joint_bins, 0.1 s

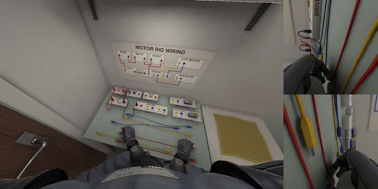R joints -19 42 -57 125 -47 -103 54, 219 -297 3, -7 -70 -71, 100 -10 1, 0, tips 17 39 107, 19 54 108, 7 43 74, -10 40 66, -22 39 60. L joints -3 17 -65 110 -52 -95 31, 325 111 2, 20 68 -71, -96 28 -1, 0, tips 17 -37 106, 19 -55 108, 6 -43 74, -10 -40 66, -22 -39 59. Torso joints 751. Base. Camera 126 -3 676, 62 -2 -78, -4 -100 0

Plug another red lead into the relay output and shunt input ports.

125 126 132 129 126 130 125 0 128 128 128 128 127 127 128 128 128 128 128 128 128 128 128 128 128 128 129 128 128 128 0 128 127 128 128 129 128 128 128 128 128 128 128 128 128 128 128 128 128 128
